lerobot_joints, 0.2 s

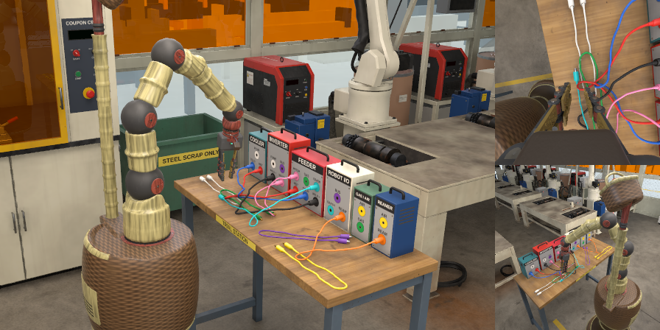R joints -21 -3 29 106 14 45 -71, 460 217 125, -1 18 -98, 99 -14 -4, 29. Torso joints 173. Base. Camera -619 -1742 958, 49 81 -34, 86 -51 1
{"j1.pos": -20.9, "j2.pos": -2.7, "j3.pos": 29.3, "j4.pos": 106.0, "j5.pos": 14.3, "j6.pos": 44.8, "j7.pos": -70.7, "grip.pos": 22, "t1.pos": 172.9, "forward.pos": 0.0, "left.pos": 0.0, "turn_left.pos": 0.0}

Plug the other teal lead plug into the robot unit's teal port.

{"j1.pos": -21.3, "j2.pos": -2.4, "j3.pos": 29.4, "j4.pos": 105.9, "j5.pos": 15.0, "j6.pos": 45.1, "j7.pos": -72.1, "grip.pos": 22, "t1.pos": 172.9, "forward.pos": 0.1, "left.pos": 0.0, "turn_left.pos": 0.0}
